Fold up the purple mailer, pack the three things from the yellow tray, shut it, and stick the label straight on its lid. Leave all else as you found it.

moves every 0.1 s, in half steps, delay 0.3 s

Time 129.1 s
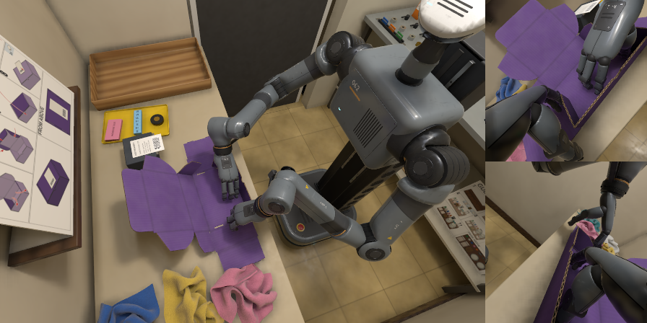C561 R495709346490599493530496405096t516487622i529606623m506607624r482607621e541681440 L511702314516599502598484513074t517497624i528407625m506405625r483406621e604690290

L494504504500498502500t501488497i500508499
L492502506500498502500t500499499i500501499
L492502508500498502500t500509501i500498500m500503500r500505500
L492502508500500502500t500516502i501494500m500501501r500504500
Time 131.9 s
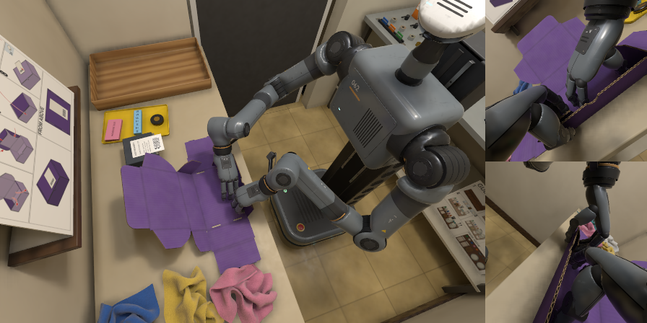C561 R494709346490599493529496404096t517486621i529606623m506609624r482607621e541681440 L509704327496600499595504531013t516466622i525436624m506437624r486438621e607693297

L498470490t500502500i500497500m500497500r500497500
Rt502508502m500496501 L495438472t500502500i500497500m500497500r500497500
L491426450t500508501i501492501m500494501r499492500
Rt502509502i500499500 L488438428504500498500t500509500i501491501m500494501
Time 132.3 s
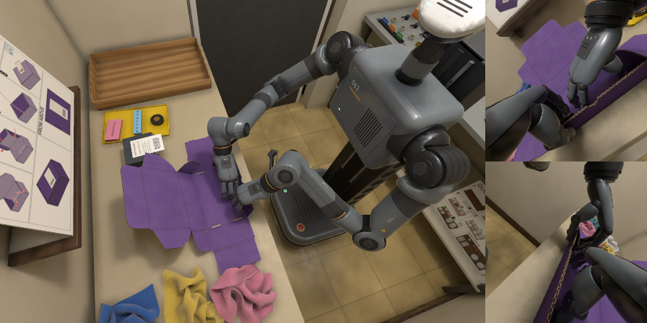C561 R494709346490599493529496404096t517486621i529606623m506609624r482607621e541681440 L509701327495600498595505531017t516469622i525436623m506435623r486435621e607694297

Rm500495501 L481464413510498496500t500508501i500495501
Rt502508502 L471488405516494494500t500503501
Rt501506501m500494501 L465506401518494491500m500499500
Rt501504501 L463512401520494491500t501500500
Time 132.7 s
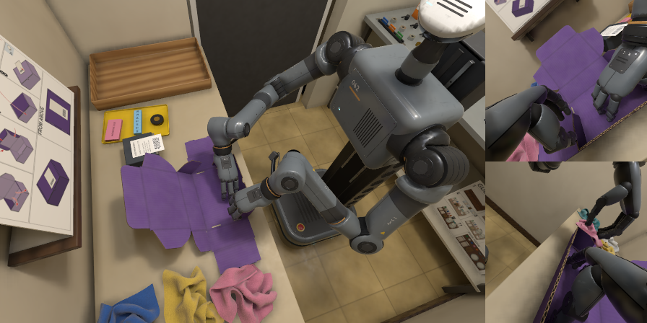C561 R494709346490599493529497404096t517487621i529606623m506609624r482607621e541681440 L507687315496600501595504531034t516478623i526427624m506429624r485427621e602691295

Rm500493502 L461512401520492493500
L459516403520492493500
Rm500493502 L452532421516494494500m500499501
L440552448
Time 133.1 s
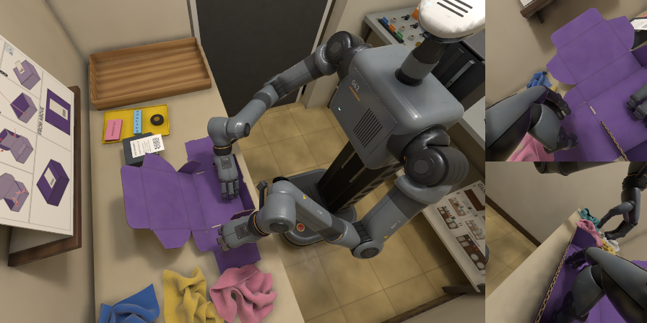C561 R494709346490599494529497404096t517487621i529606623m506609624r482607621e541681440 L500688294502599515593493535036t517480624i526427624m506427624r485427621e598688291

Rm500493502 L433568470
L434578486
Ri500499500 L448564510
Ri500497501m500492502 L475534541
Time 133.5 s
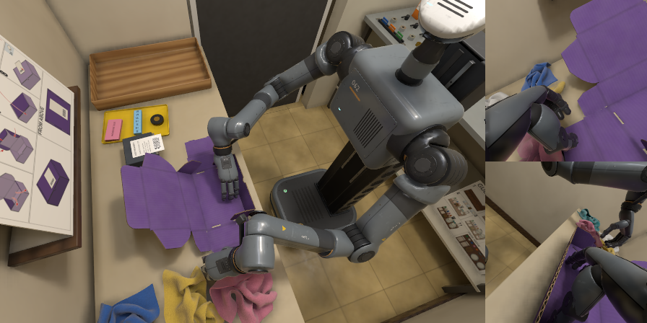C561 R494709346490599493529496404096t517487621i529606623m506608624r482607621e541681440 L489696279506597525592485537037t517480624i526427624m506426625r485427621e590683287

Rt501505501i500496501 L506508552498500504500
Ri500496501 L533492541496500508500
Ri499494502 L547484533494500512500
Ri499493503 L547482541490500512500i500502500
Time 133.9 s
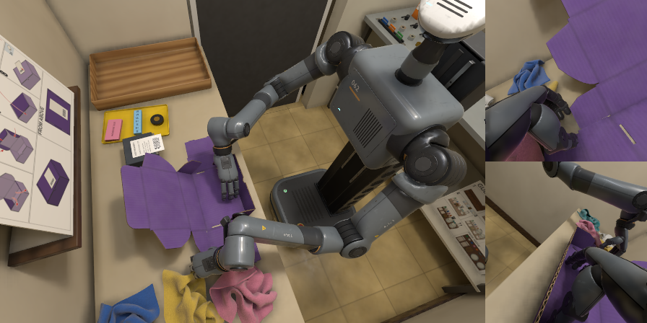C561 R494709346490599493529496404096t517487621i529604624m506608624r482607621e541681440 L480707284505597524592486537037t517480624i526427624m506426625r485427621e585682290

Ri499493502m500492502 L536482551486500512500
Ri500495501 L520486559482502515500i500504500
Rm500493501 L506492566480502515500
Rt502504501m500493501 L494498566480500513500
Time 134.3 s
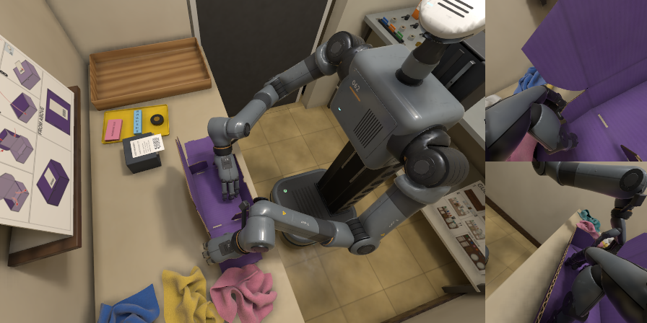C561 R495708346490599493530496405096t517488621i529601625m506607625r482607621e541681440 L490703292496598518592497538038t517480624i526425625m506426625r485427621e596689294

L480508563480498511500
L468516557480498509500
Ri499495501m500494501 L459524547484498504500e472496513
L451530533490498502500
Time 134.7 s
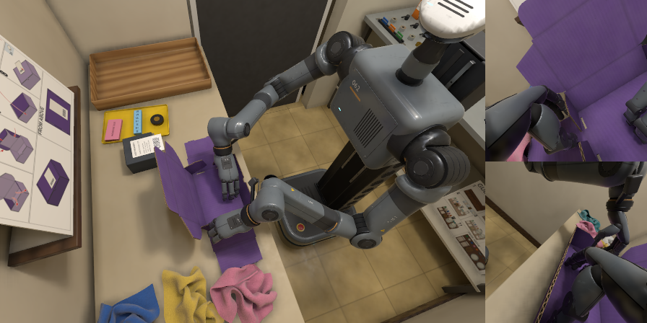C561 R495708346490599493530496405096t517488621i529601625m506606625r482607621e541681440 L491700305484599503592513538036t517480624i526428625m506426625r485427621e602693299

Ri499494502 L459526519494500502500i500499500
Ri499493502 L480514509
Rm500495501 Li500498500
Rt503504501i499494501 L498502498
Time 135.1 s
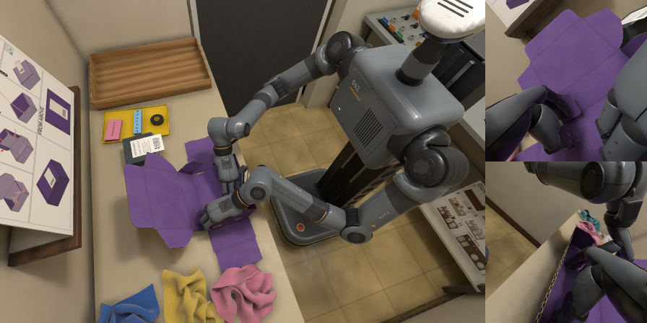C561 R495708346490599493530496405096t517488621i529601625m506606625r482607621e541681440 L481706314481598492590521537036t517480624i526429625m506426625r485427621e595692303

Ri499495501 Li500498500
Li500498500
L496504498
L494504498
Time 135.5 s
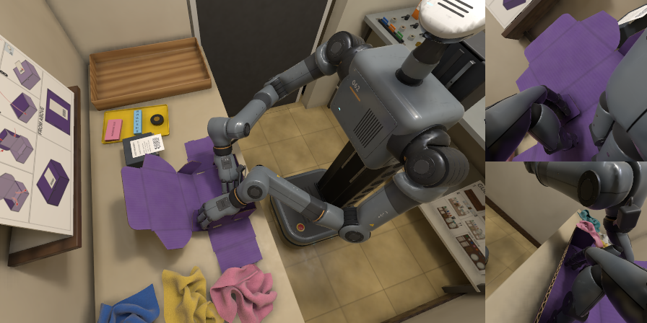C561 R495708346490599493530496405096t517488621i529601625m506606625r482607621e541681440 L481706315480598492591521537036t517480624i526428624m506426625r485427621e595692303

Rm500496500 L494504498i500498501
hold
hold
Li500499500
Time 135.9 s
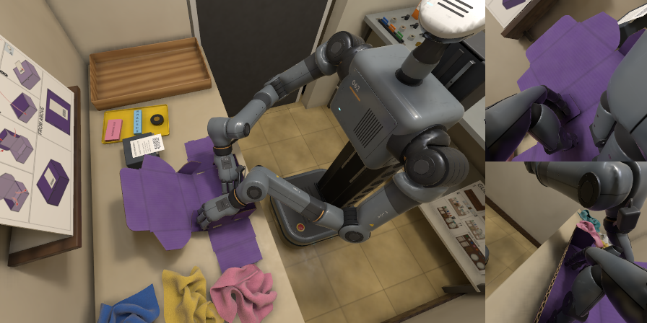C561 R495708346490599493530496405096t517488622i529601625m506606625r482607621e541681440 L480706315480598492591521537037t517480624i526427624m506426625r485427621e595692303

Rm500498501
Rm500499501 L500500498
L512486498
Ri499494501m500500501 L528468497
L528454495
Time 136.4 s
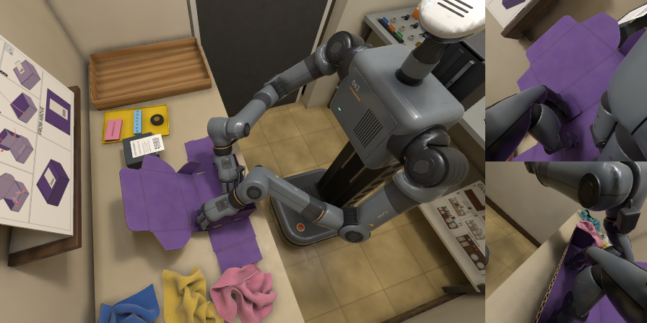C561 R495708346490599493530496405096t517488622i529601625m506605624r482607621e541681440 L480706315480598492591521537037t517480624i526426625m506426625r485427621e594692303

L520450491500502498500t500498500i500503500m500503500r500503500
Ri499493502m500501500 L506452490498514496500t500495499i500504499m500502499
L496458488498528494500t501486497i499508498m500504498r500502500
Ri499492502m500501500 L492464484498534494500t501479495i499512497m500506498
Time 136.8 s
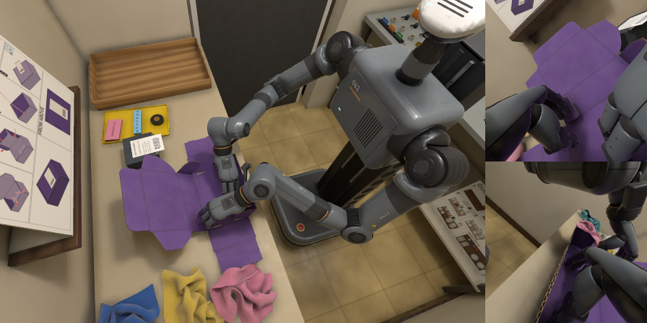C561 R495708346490599493530496405096t517488622i529601625m506605625r482607621e541681440 L485699314480598492590522537037t517480624i526426625m506426625r485427621e597692302

Ri499493501m500502500 L489466482498536496500t500503501i500499501m500500501
L490474486498536496500
L490484488496536496500
Ri499491502m500502500 L490492490496534496500m500499500
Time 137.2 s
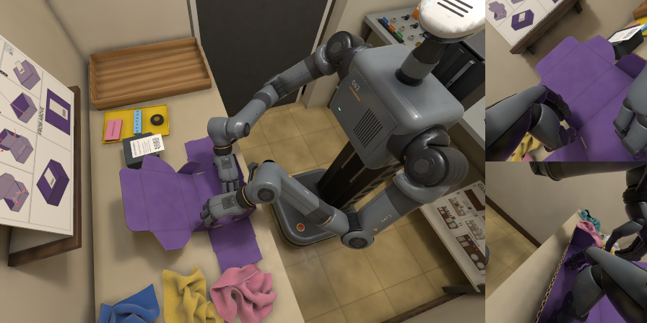C561 R495708346490599493530496405096t517488622i528600625m506605625r482607621e541681440 L486689311482598494596519520017t518467621i525435623m506431623r485429621e594690297

Ri499490503m500503500 L492496492498534496500i500499500
L492500492498536496500
Ri499492501m500502499 L492500490498536496500
L492500492498534494500
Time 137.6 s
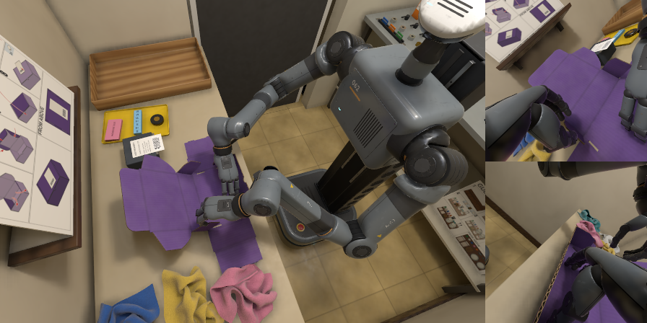C561 R495708346490599493530496405096t517488622i528600625m506606625r482607621e541681440 L484685309483598496598516489030t517476624i526430625m506429625r485429621e591685289

Rt503504501i500496501 L492500492498534494500
Ri500498500m500499500 L492500492498536496500
Ri500500499 L492502492496536496500
Ri500501499 L492502492496534496500
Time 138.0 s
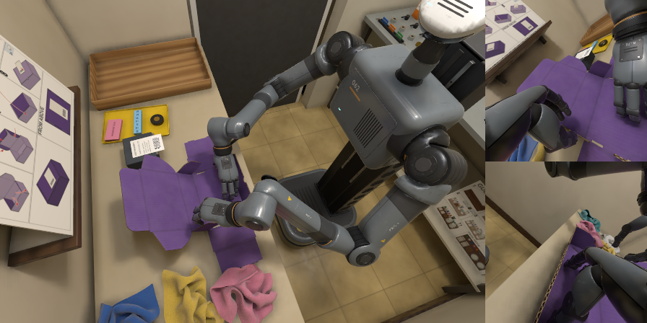C561 R495708346490599493530496405096t517488622i528597626m506608624r482607621e540681440 L483685307486599498593513466031t517477624i526430625m506429625r485429621e590681284

Ri500503499 L490502490498534496500
Ri500504499 L490502492498534494500
Ri501505498 L492502492498534494500
Ri501506498 L492502490498534496500
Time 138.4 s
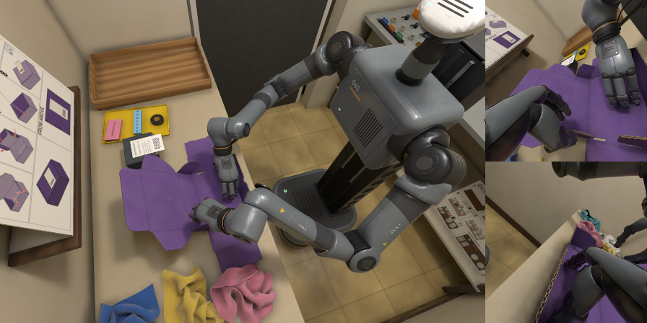C561 R495708346490599493530497405096t517488622i528598626m506608624r482607621e540681440 L482685306488599498580509441031t517477624i526429625m506429625r485429621e586676280

Ri501506498 L492502490496534496500
Ri501507498 L490502492496536496500
Ri501507497m500499501 L490502492498536496500
L492502492498534496500
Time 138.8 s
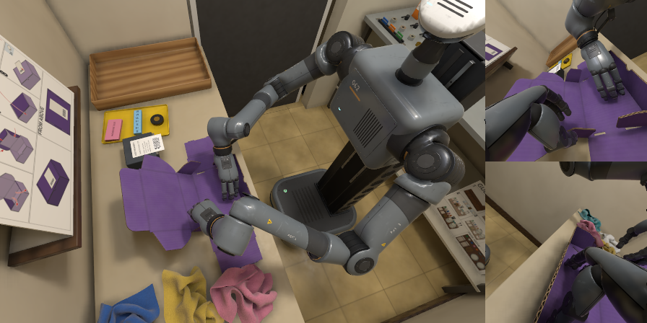C561 R495708346490599494530497405096t517489622i528601625m506608624r482607621e540681440 L481685304491600499562505422031t517477624i526429625m506429625r485429621e580670278

Ri500503499 L492502492498532496500
Ri500500501 L492502494498522496500
Ri500498501m500498501
Ri500497501
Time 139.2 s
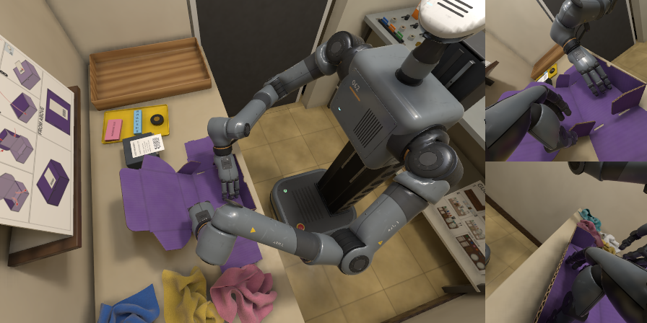C561 R495708346490599494530497405096t517489622i529608623m506608624r482607621e540681440 L480685302493600498538501408031t517477624i526429625m506429625r485429621e573663278

hold
hold
hold
hold
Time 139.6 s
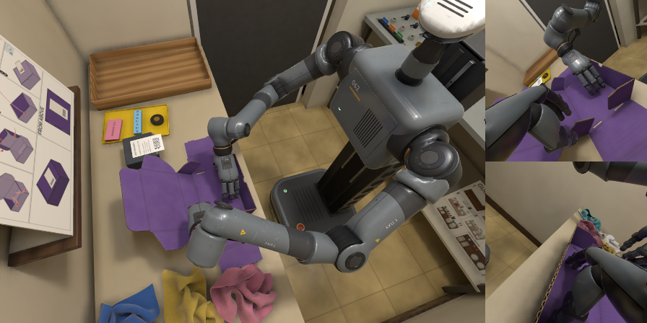C561 R495708346490599494530497405096t517489622i529606623m506608624r482607621e540681440 L479685302495600498529500404031t517477624i526429625m506429625r485429621e570660279

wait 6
Rm500498502
hold
hold
Rm500497501
hold
hold
hold
hold
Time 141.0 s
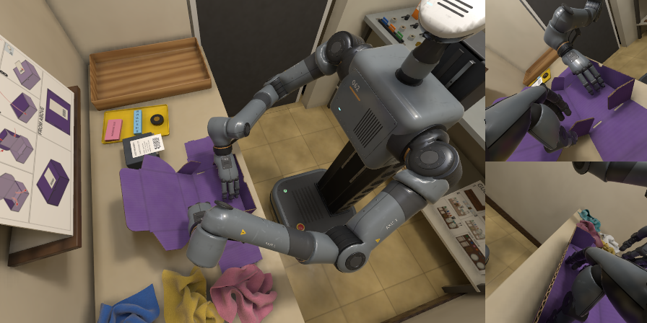C561 R495708346490599493530497405096t517489622i529606623m506607625r482607621e541681440 L479685302495600498529500404031t517477624i526429625m506429625r485429621e570660279

hold
Rm500497500
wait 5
Rm500497502
hold
hold
hold
Rt502503501
